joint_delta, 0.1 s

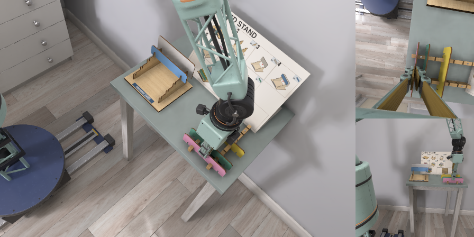R joints 55 60 90 0 31 35, 523 -705 60, 0 0 -100, 100 0 0, 3. Torso joints 262. Base. Camera 86 -821 947, 44 26 -86, 69 -71 14

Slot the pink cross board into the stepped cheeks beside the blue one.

R500491504501505500497 B500500500
